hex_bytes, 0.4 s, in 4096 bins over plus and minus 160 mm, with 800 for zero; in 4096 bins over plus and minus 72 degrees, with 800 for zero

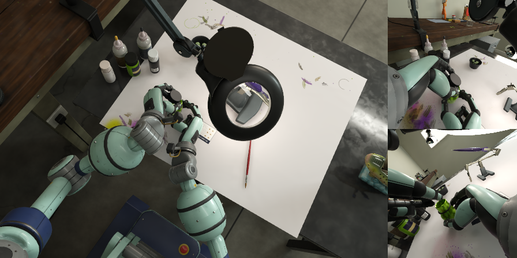R -1 941 361, -52 38 77, 83 0 56, 34, tips 18 20 124, 24 70 125, 6 68 125, -10 43 56. L -12 875 363, 53 79 32, 51 0 -86, 17, tips 17 -30 123, 25 -73 126, 6 -52 118, -10 -43 56. Camera 973, 5 95 30, 100 -5 0

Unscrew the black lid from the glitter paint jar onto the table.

800800800800800800CB57F477985B80B85E82D80585E8338008008007BB7887B87E8805833F5C80780280D7F980C7F37FF7FB802800800800
